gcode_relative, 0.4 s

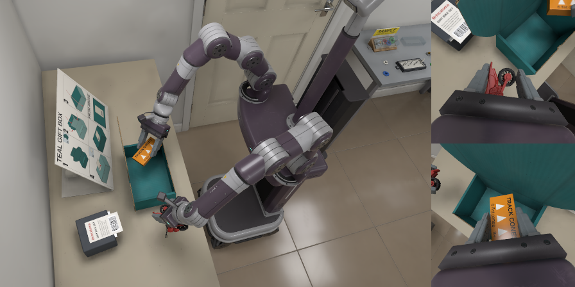R 539 -44 146, 44 46 -77, 64 -76 -9, 54. L 529 206 139, 35 -46 -82, -80 -61 -1, 59. Base. Camera 620 619 1270, -26 -48 -84, -95 28 14

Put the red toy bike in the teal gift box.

T1 G91 G1 X2.9 Y23.0 Z-5.9 A1.0 B-2.9 C15.8 S45.1
T2 G91 G1 X0.0 Y0.0 Z0.0 A0.0 B0.0 C0.0 S49.2
